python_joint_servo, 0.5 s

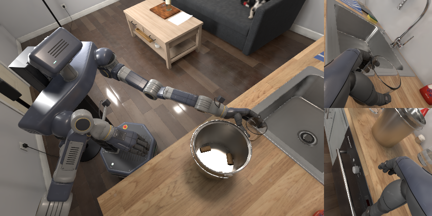R joints 69 102 -39 121 -84 105 -124, 363 -227 100, 0 0 -100, 100 0 0, 96, tips 15 -12 123, 21 106 124, 4 106 125, -13 107 122, -28 104 102. L joints -19 81 -8 16 -18 -21 108, 852 -79 61, 62 -74 -25, -77 -64 0, 69, tips 15 -7 125, 21 -90 126, 4 -91 125, -12 -91 121, -28 -91 108. Torso joints 402. Camera 609 -433 728, -21 52 -83, 97 19 -13
right.servo_j([1.200, 1.774, -0.689, 2.117, -1.466, 1.841, -2.172])
right.gripper.move(0.096)
right.move_thumb(0.015, -0.012, 0.123)
right.move_index(0.021, 0.106, 0.124)
right.move_middle(0.004, 0.106, 0.125)
right.move_ring(-0.013, 0.107, 0.122)
right.move_little(-0.028, 0.104, 0.102)
left.servo_j([-0.335, 1.411, -0.140, 0.284, -0.321, -0.360, 1.887])
left.gripper.move(0.069)
left.move_thumb(0.015, -0.007, 0.125)
left.move_index(0.021, -0.090, 0.126)
left.move_middle(0.004, -0.091, 0.125)
left.move_ring(-0.012, -0.091, 0.121)
left.move_little(-0.028, -0.091, 0.108)
torso.move(0.402)

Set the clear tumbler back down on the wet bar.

left.servo_j([-0.334, 1.421, -0.141, 0.264, -0.325, -0.351, 1.892])
left.move_thumb(0.015, -0.006, 0.125)
left.move_index(0.021, -0.092, 0.126)
left.move_middle(0.004, -0.093, 0.125)
left.move_ring(-0.012, -0.092, 0.121)
left.move_little(-0.028, -0.092, 0.108)
